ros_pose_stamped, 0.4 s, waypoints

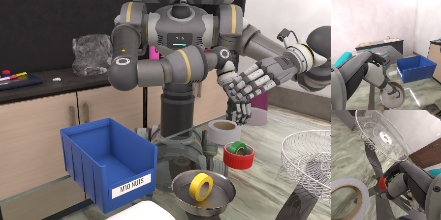R 458 193 107, -2 -9 -100, 70 71 -7, 37, tips 13 14 104, 18 64 105, 3 64 105, -11 64 102, -23 66 92. L 697 147 268, -20 -61 -77, -77 59 -26, 81, tips 13 9 104, 17 -87 105, 3 -88 106, -10 -88 102, -23 -84 88. Camera 1305 8 432, -94 -5 -34, -6 100 3
right_pose: {position: {x: 0.4583, y: 0.1927, z: 0.1067}, orientation: {x: 0.379, y: 0.924, z: -0.043, w: 0.008}}
right_gripper: {position: 0.0367}
right_thumb: {thumb_x: 0.0128, thumb_y: 0.0143, thumb_z: 0.1041}
right_index: {index_x: 0.0176, index_y: 0.0637, index_z: 0.1052}
right_middle: {middle_x: 0.0034, middle_y: 0.0636, middle_z: 0.1051}
right_ring: {ring_x: -0.0106, ring_y: 0.0639, ring_z: 0.1019}
right_little: {little_x: -0.0231, little_y: 0.0656, little_z: 0.0919}
left_pose: {position: {x: 0.6968, y: 0.1468, z: 0.2682}, orientation: {x: 0.380, y: -0.860, z: 0.251, w: 0.230}}
left_gripper: {position: 0.0806}
left_thumb: {thumb_x: 0.0127, thumb_y: 0.0089, thumb_z: 0.1038}
left_index: {index_x: 0.0174, index_y: -0.0873, index_z: 0.1046}
left_middle: {middle_x: 0.0030, middle_y: -0.0876, middle_z: 0.1055}
left_ring: {ring_x: -0.0105, ring_y: -0.0879, ring_z: 0.1024}
left_little: {little_x: -0.0231, little_y: -0.0840, little_z: 0.0879}

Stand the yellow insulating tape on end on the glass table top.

right_pose: {position: {x: 0.5981, y: 0.1358, z: 0.1195}, orientation: {x: 0.369, y: 0.927, z: -0.042, w: 0.052}}
right_gripper: {position: 0.0414}
right_thumb: {thumb_x: 0.0128, thumb_y: 0.0124, thumb_z: 0.1042}
right_index: {index_x: 0.0176, index_y: 0.0666, index_z: 0.1052}
right_middle: {middle_x: 0.0034, middle_y: 0.0662, middle_z: 0.1051}
right_ring: {ring_x: -0.0106, ring_y: 0.0675, ring_z: 0.1019}
right_little: {little_x: -0.0232, little_y: 0.0683, little_z: 0.0919}
left_pose: {position: {x: 0.7546, y: 0.1757, z: 0.2501}, orientation: {x: 0.464, y: -0.801, z: 0.192, w: 0.327}}
left_thumb: {thumb_x: 0.0128, thumb_y: 0.0085, thumb_z: 0.1036}
left_index: {index_x: 0.0174, index_y: -0.0873, index_z: 0.1045}
left_middle: {middle_x: 0.0031, middle_y: -0.0878, middle_z: 0.1055}
left_ring: {ring_x: -0.0104, ring_y: -0.0870, ring_z: 0.1023}
left_little: {little_x: -0.0239, little_y: -0.0865, little_z: 0.0860}
